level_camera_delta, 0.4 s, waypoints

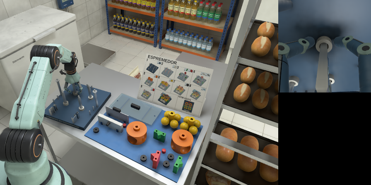R -412 965 1116, -3 100 0, 86 2 52, 40, tips 0 -29 147, 24 13 147, -25 14 147. Base. Camera 1022, 0 66 75, 100 -1 0

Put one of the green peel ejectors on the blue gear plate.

R513382491500484500510t500496500i505503500m496502500 B500500500
